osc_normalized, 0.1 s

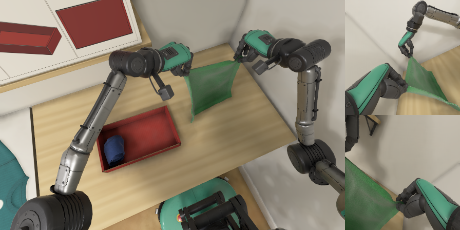R 587 -265 236, 31 0 -95, 95 2 31, 0, tips 16 33 124, 25 47 125, 4 49 126, -13 47 122, -27 49 109. L 582 -57 254, 9 -32 -94, -27 90 -34, 0, tips 13 -41 124, 22 -46 124, 5 -49 127, -12 -47 122, -28 -49 109. Base. Camera 300 103 676, 35 -14 -93, -38 -93 0

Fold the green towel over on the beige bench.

[-0.004, -0.016, 0.043, -0.004, -0.006, -0.012, 1.00, 0.000, 0.000, 0.000, 0.000, 0.000, 0.000, 0.000, 0.000, 0.000, 0.000, 0.000, 0.000, 0.000, 0.000, 0.000, 0.001, -0.008, 0.034, -0.006, 0.005, 0.018, 1.00, 0.000, 0.000, 0.000, 0.000, 0.000, 0.000, 0.000, 0.000, 0.000, 0.000, 0.000, 0.000, 0.000, 0.000, 0.000, 0.000, 0.000, 0.000]
